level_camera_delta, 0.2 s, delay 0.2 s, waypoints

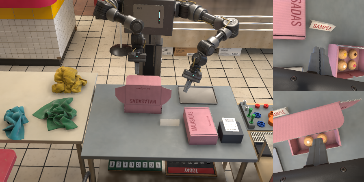R 4 1043 1512, -1 95 -30, -100 1 6, 0. L 308 1123 1431, -37 85 -37, -93 -32 19, 1. Camera 2092, 0 62 78, 100 0 0

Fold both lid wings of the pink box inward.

R426489484496495489501 L474501491500499499499
